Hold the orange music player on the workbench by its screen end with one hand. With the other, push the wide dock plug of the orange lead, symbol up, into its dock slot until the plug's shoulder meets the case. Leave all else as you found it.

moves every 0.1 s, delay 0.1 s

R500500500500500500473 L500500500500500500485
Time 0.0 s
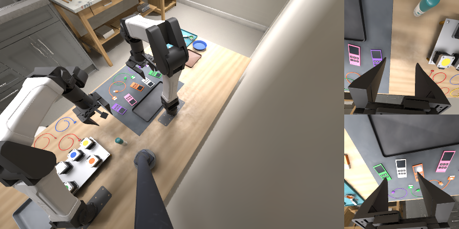C565 R467628375501600498440499420075 L421629307501600499440500420075

R495501499 L497500499501501501500
R488502498500501501500 L492499497502503502500
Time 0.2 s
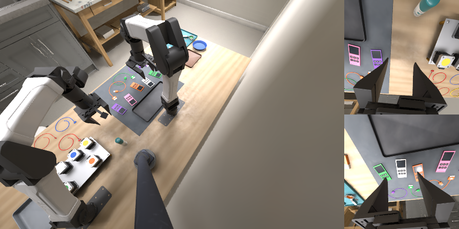C565 R467628374501600498440499420064 L421629307501600500440500420060

R476504494501502502500 L485499492504507503500
R464505490 L476496489506510503500
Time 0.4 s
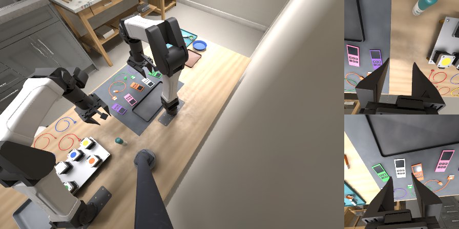C565 R465628374500600498440498420048 L420630306500600500438500421060

R452506486503502503500 L468494486508514504500
R444508484504503503500 L463493483510517505500
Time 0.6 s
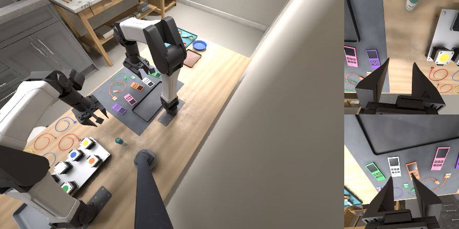C565 R459629371500600498439499421048 L415630304498600503433501426060

R440509482504504503500 L462494481510518505500
R437510481504504502500 L462496480510519504500
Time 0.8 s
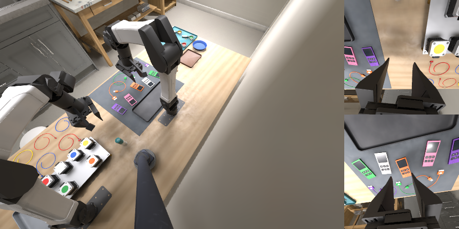C565 R449631368498600501438499422048 L409629301496600509425503434060

R437510479504504503500 L462497481510520504500
R438511478503504503500 L462497481510520504500
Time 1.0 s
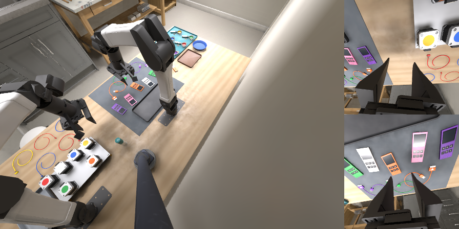C565 R438633364497600503436500423048 L401629297495599515417505444060

R440511478503503503500 L462497481511520505500
R440512478503503502500 L461496480511519505500
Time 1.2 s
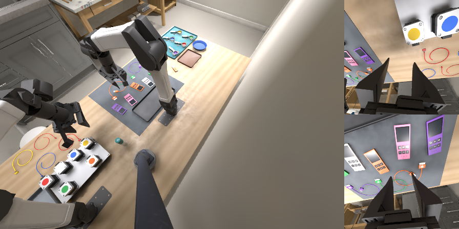C565 R427634360495600504434500425048 L394629294495598521411505455060

R446516481503503502500 L462496480511519505500
R452523485503503503500 L462497481510519505500
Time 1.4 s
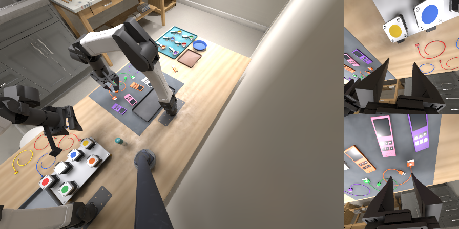C565 R417636356494600505433500426048 L387628290495596528406504467060

R467526490 L465498482510519505500
R484525495501501500500 L469498484509517504500
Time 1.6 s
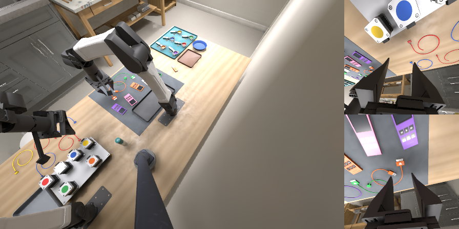C565 R409640353493600507432500427048 L380628287495594534402503479060

R495518498 L476498488507513503500
L483498492505509502500
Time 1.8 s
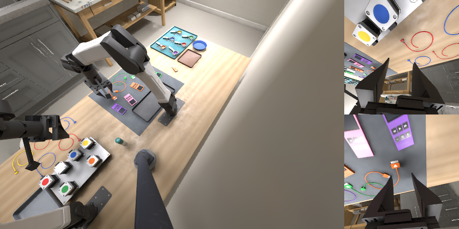C565 R407644353493600507432500427048 L374628284497592539401501489060

L490498495504505502500
R502507499
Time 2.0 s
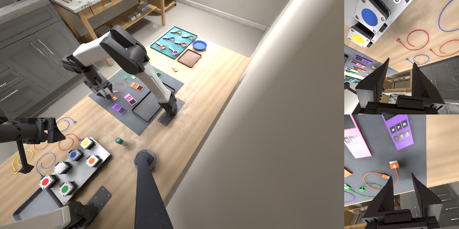C565 R407645353492599507432500427048 L372628282498591541400501494060

hold
hold
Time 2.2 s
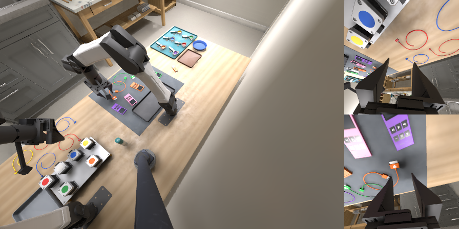C565 R407645353492599507432500427048 L371628282498591542400500495060

hold
R506508499499501496500
R512512498497502494500
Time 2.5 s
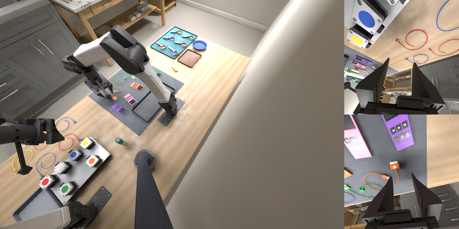C565 R407645353492599507432500427048 L371628282498591542400500495060

R516519498496502493500
R517524499495503493500
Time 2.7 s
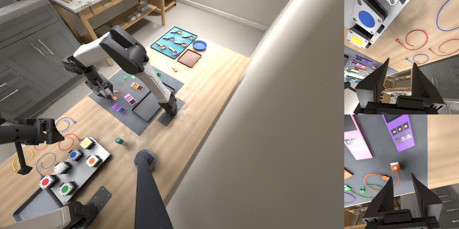C565 R408646353494600506431501427048 L371628282498591542400500495060

R513524501
R507521502498502497500
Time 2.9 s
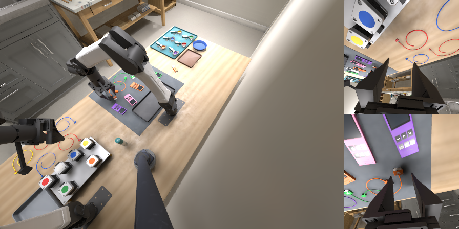C565 R411649352498600504431501428048 L371628282498591542400500495060

R503514500
hold
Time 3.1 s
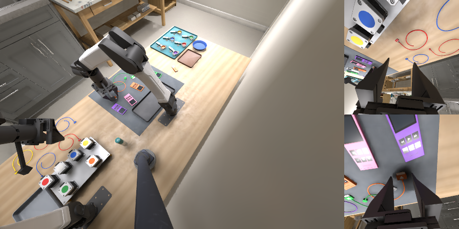C565 R412652353500600503430502429048 L371628282498591542400500495060

hold
hold
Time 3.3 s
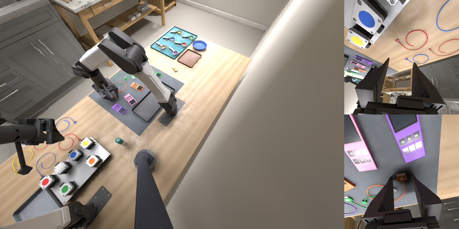C565 R412653353500600503430502429048 L371628282498591542400500495060

R502507499499500498460
R502507499499500498460
R502506500499501499463
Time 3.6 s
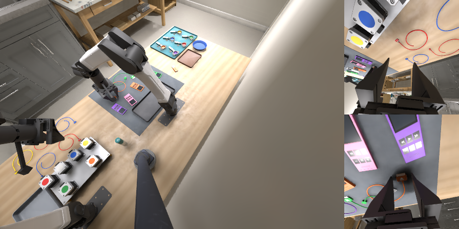C565 R412653352500600503430502428037 L371628282498591542400500495060

hold
hold
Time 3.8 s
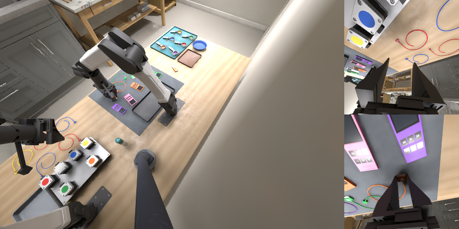C565 R413653353501600503430503428025 L371628282498591542400500495060

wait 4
R499496500500501500500
R497487500501502501500
R496487500501507500500
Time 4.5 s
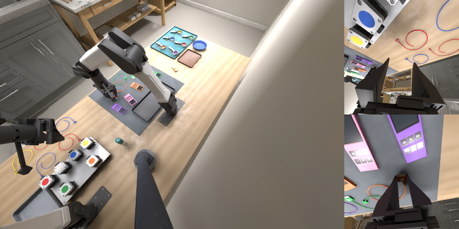C565 R413653353501600503430503428025 L371628282498591542400500495060

R493491499502512500500
R490493498502517500500
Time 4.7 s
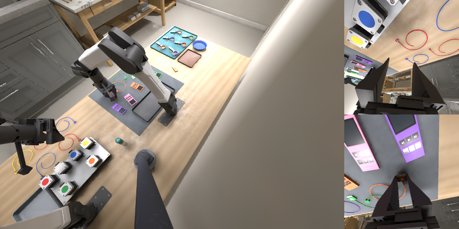C565 R413651352503600503427504432025 L371628282498591542400500495060

R488495497503519500500
R489497495502521499500
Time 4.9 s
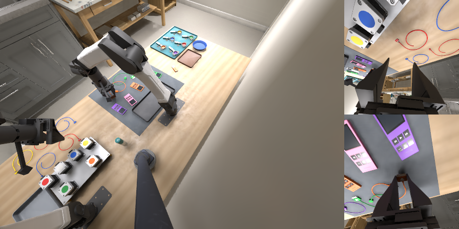C565 R411650352502600504420504441025 L371628282498591542400500495060

R491500494502521498500
R491502494502521497500
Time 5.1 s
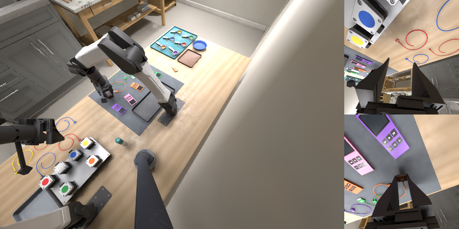C565 R409649351503600505412505452025 L371628282498591542400500495060

R491502494502521498500 L499498500502501500500
R490501495502521499500
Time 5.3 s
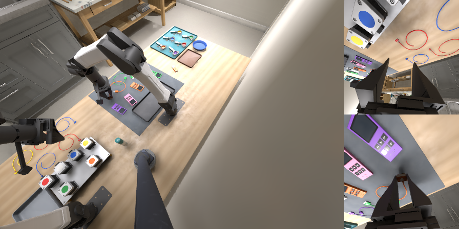C565 R408649350505600505407507464025 L371628282498591542400500495060

R491501496502522499500
R491503497503521498500
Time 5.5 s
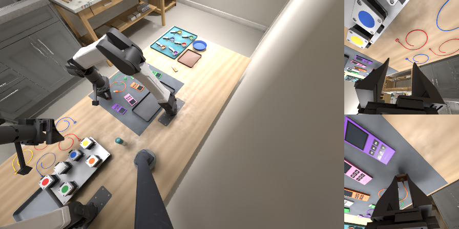C565 R406649349506600505403507477025 L371628282498591542400500495060

R492505497503521498500
R492506498502521498500
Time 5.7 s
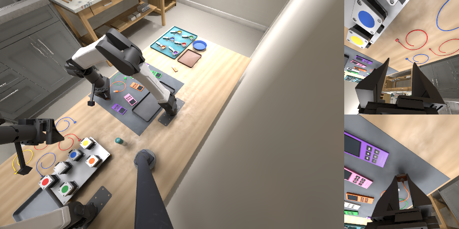C565 R405649348508600506401508491025 L371628282498591542400500495060

R493505498502522499500
R492505496501522499500 L500498500
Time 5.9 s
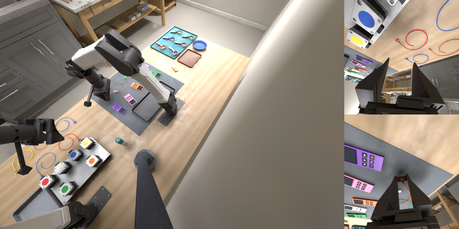C565 R403650348509599506401509505025 L371628282498591542400500495060

R493506495500521499500
R494507495500518498500
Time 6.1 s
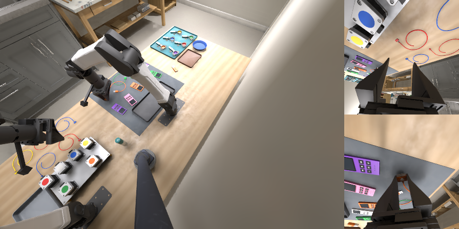C565 R402650348510599505402508519025 L371628282498591542400500495060

R495507496500515498500
R498510496500510498500
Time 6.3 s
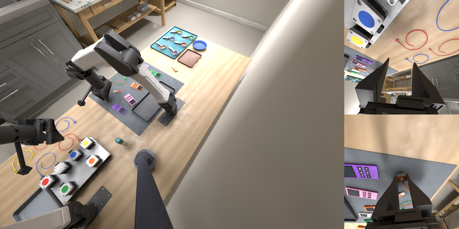C565 R401651347511599505405509530025 L371628282498591542400500495060

R499513496
R500512496499502499500
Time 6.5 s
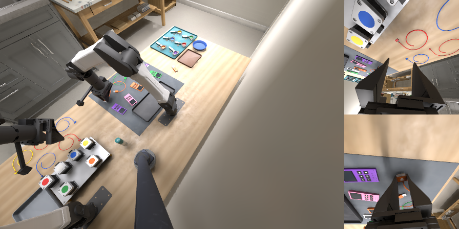C565 R400652347511599504407509536025 L371628282498591542400500495060

R502511496499501498500
hold
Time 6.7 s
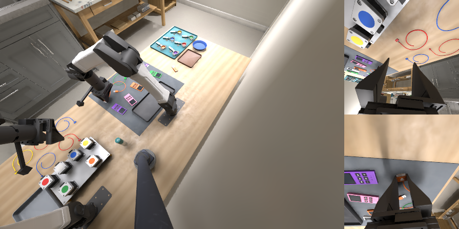C565 R400653347511599504407508536025 L371628282498591542400500495060

hold
R503507496499501498521
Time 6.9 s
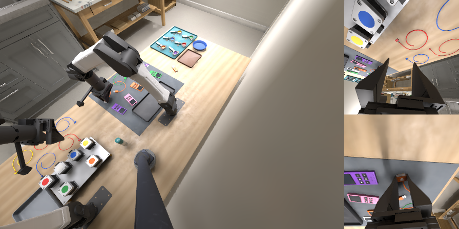C565 R400653347511599505407508536025 L371628282498591542400500495060

hold
hold
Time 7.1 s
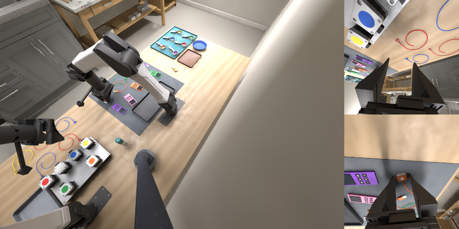C565 R400653347511599504407509537046 L371628282498591542400500495060

hold
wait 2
R500495499500498500512
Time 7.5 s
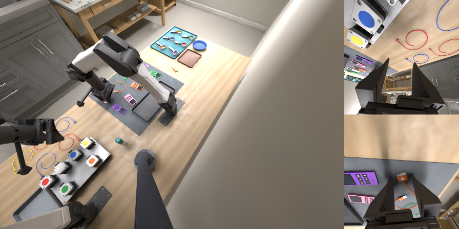C565 R400653347511599504408509537046 L371628282498591542400500495060

R499484501501496501500
R501472503501492501500
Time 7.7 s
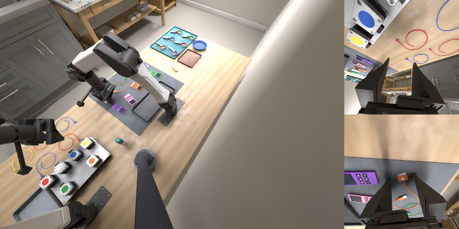C565 R400653347512599504407509536058 L371628282498591542400500495060

R502464505500489502500
R508467507498484503500
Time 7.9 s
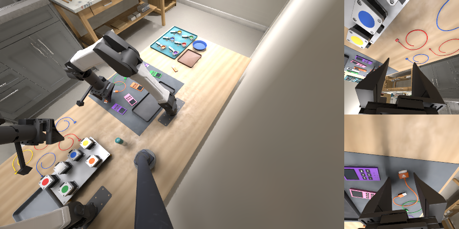C565 R401650347513599505406511531058 L371628282498591542400500495060

R516477510496481503500
R521486513495480503500
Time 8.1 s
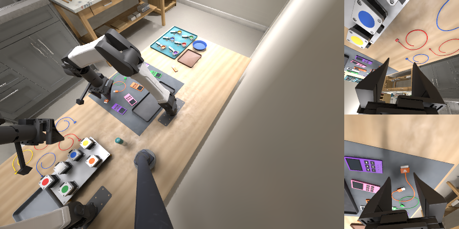C565 R403645348511599504403510521058 L371628282498591542400500495060

R527492514495480501500
R528494514495479501500
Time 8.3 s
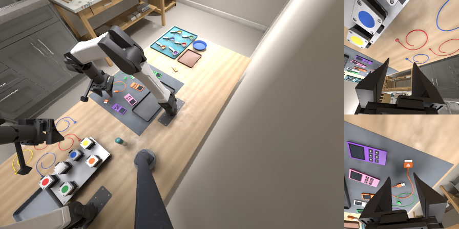C565 R407643351510599503401510508058 L371628282498591542400500495060

R527495514496479501500
R527495514496479501500
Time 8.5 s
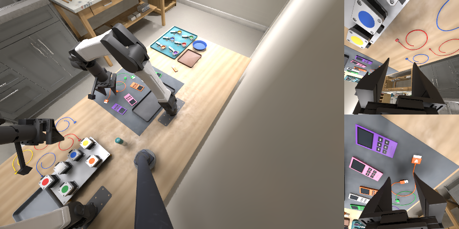C565 R412643353510599501401510494058 L371628282498591542400500495060

R527495513495479501500
R527495513495479501500
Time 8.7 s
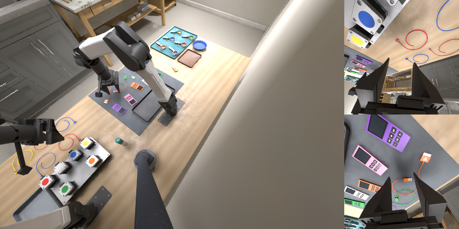C565 R417643356510599500402510481058 L371628282498591542400500495060

R526495514495479501500
R526495514496479501500
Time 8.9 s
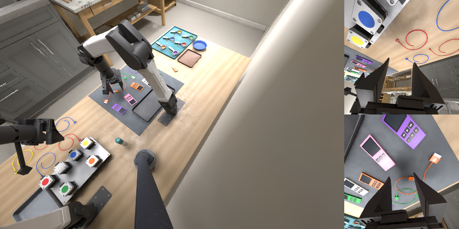C565 R422642358511599498406510467058 L371628282498591542400500495060

R527495514495479501500
R528495513495479501500
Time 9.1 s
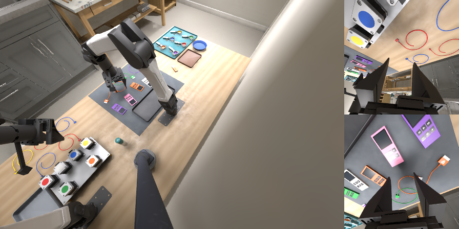C565 R427642361511599497411509455058 L371628282498591542400500495060

R529495513495479500500
R530495514496479500500
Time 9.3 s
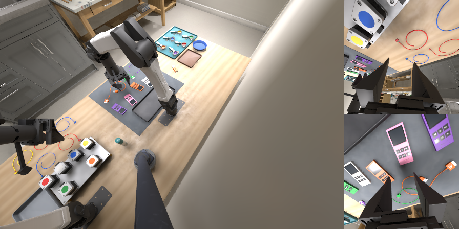C565 R432642364512599496418507443058 L371628282498591542400500495060

R530495515496479499500
R530495515496479499500
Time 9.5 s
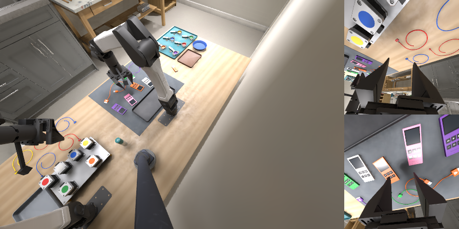C565 R437641366513599495427506432058 L371628282498591542400500495060

R528496515496479499500
R526499513496481500500
